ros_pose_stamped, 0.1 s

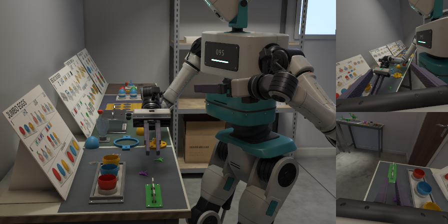R 501 120 893, 38 75 -54, 89 -45 0, 22. L 348 241 1110, 4 -99 -15, -100 -4 0, 128. Base. Camera 1081 1181 1325, -50 -83 -24, -86 51 1
right_pose: {position: {x: 0.5007, y: 0.1200, z: 0.8931}, orientation: {x: -0.749, y: -0.460, z: -0.406, w: 0.251}}
right_gripper: {position: 0.0217}
left_pose: {position: {x: 0.3478, y: 0.2406, z: 1.1096}, orientation: {x: 0.545, y: -0.527, z: 0.470, w: 0.451}}
left_gripper: {position: 0.1280}
base: {forward: 0.0000, left: 0.0000, turn_left: 0.000}

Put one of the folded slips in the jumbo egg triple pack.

right_pose: {position: {x: 0.5058, y: 0.1289, z: 0.8871}, orientation: {x: -0.749, y: -0.460, z: -0.405, w: 0.252}}
left_pose: {position: {x: 0.3478, y: 0.2407, z: 1.1096}, orientation: {x: 0.545, y: -0.528, z: 0.470, w: 0.452}}
